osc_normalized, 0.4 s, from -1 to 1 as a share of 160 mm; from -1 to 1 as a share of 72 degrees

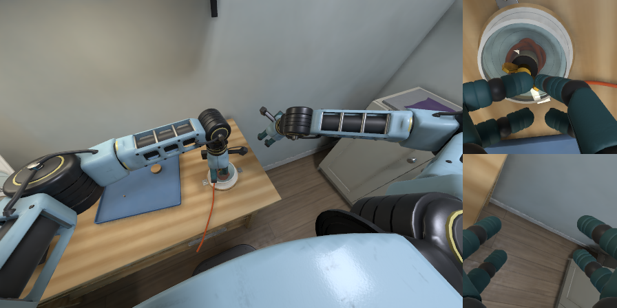R 482 -338 111, 62 -16 -76, 34 -82 45, 66, tips 19 -41 126, 19 41 125, -19 41 125, -19 -41 126. L 399 -95 68, 0 -1 -100, -96 29 0, 0, tips 2 2 133, 19 -13 106, -19 -13 106, -19 12 105. Base. Camera 121 -31 554, 56 -22 -80, -36 -93 0

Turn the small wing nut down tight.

[0.000, 0.000, 0.000, 0.000, 0.000, 0.000, -0.18, 0.000, 0.000, 0.000, 0.000, 0.000, 0.000, 0.000, 0.000, 0.000, 0.000, 0.000, 0.000, 0.053, 0.032, 0.000, 0.000, 0.000, 0.000, 1.00, -0.008, -0.011, -0.011, 0.000, 0.000, 0.000, 0.000, 0.000, 0.000, 0.000, 0.000, 0.000, 0.000, 0.000, 0.000]
